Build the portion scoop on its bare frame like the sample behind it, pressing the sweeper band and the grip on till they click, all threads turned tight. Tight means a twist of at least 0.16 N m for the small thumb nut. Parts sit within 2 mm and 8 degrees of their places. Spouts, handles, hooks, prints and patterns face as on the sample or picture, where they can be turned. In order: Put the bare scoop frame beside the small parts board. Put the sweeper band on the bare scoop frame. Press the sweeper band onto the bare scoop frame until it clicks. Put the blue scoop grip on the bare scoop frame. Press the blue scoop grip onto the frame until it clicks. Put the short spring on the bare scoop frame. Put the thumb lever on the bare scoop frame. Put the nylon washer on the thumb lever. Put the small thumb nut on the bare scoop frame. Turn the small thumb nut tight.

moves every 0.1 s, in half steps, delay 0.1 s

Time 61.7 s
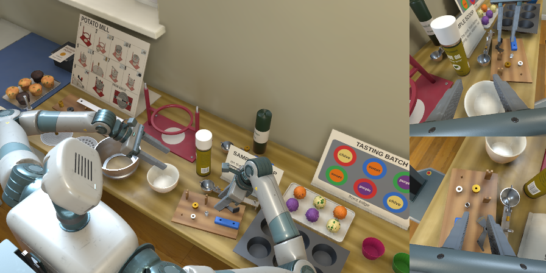C546 R516810461455588515532500595039e567779371 L466792501576564494492500400067e330756507

R521524446501496508500
R511518471
R503508486500498502500
R500502496
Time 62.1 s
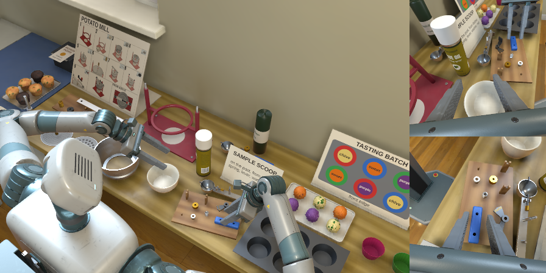C546 R519814453451586515530500595039e568780362 L466792501576564494492500400067e330756507

hold
hold
hold
R500504498
R500510498
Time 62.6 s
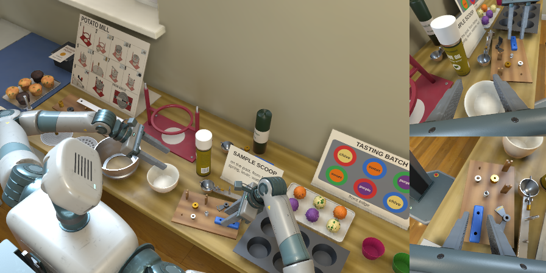C546 R519814453451586515529500596039e568781362 L466792501576564494492500400067e330756507

R500518498
R500522498
R500522498
R500522498
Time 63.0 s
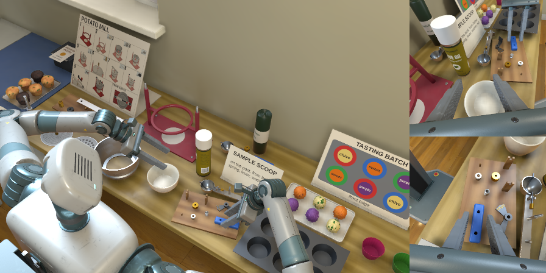C546 R519818453451586515529500596039e567782362 L466792501576564494492500400067e330756507

R500518498
R498512498
R498506498
hold
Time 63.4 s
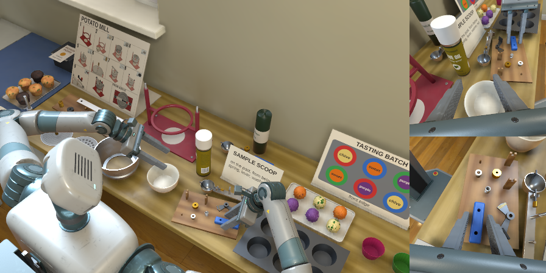C546 R519820453451586515529500596039e567783361 L466792501576564494492500400067e330756507

hold
hold
R500498498502500500481
hold
hold
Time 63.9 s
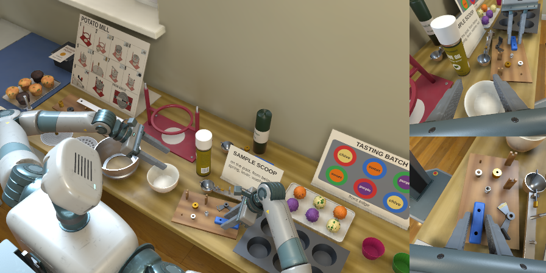C546 R519820453451586515529500596024e567783361 L466792501576564494492500400067e330756507

hold
R500498498500500500494
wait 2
R498488498
R500476500
R504462504500502500500
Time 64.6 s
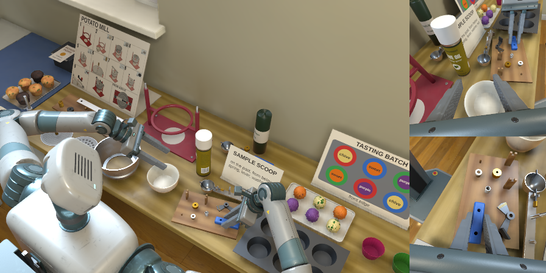C546 R519820453451586515529500596024e567783361 L466792501576564494492500400067e330756507

R511456511
R527454531500504500500
R548456550500508500500
R564464570500510500500
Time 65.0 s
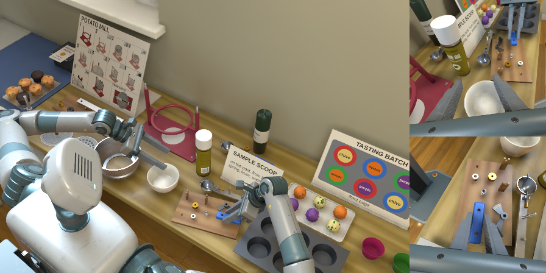C546 R522813456451586516531500595024e569779366 L466792501576564494492500400067e330756507

R571474579500512500500
R569484578500512500500
R564494570500510498500
R550504553502508498500
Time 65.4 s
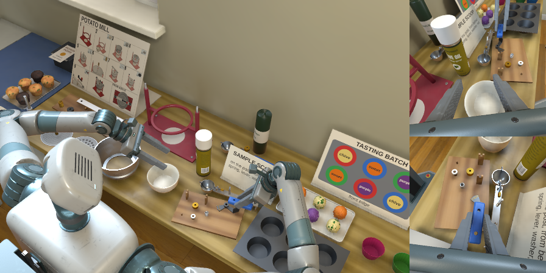C546 R534809469451585518537501593024e568774376 L466792501576564494492500400067e330756507

R533512533502506498500
R519510516
R508506505
hold
